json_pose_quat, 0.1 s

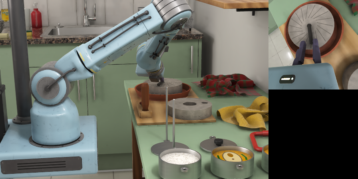R 438 386 872, 32 71 -62, 91 -41 0, 21. Camera 194 -1308 1285, 8 96 -26, 100 -9 -2
{"arm": {"position": [0.438, 0.386, 0.872], "rotation": [0.236, -0.757, -0.486, -0.367], "gripper": 0.021}}

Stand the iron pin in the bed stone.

{"arm": {"position": [0.438, 0.388, 0.858]}}
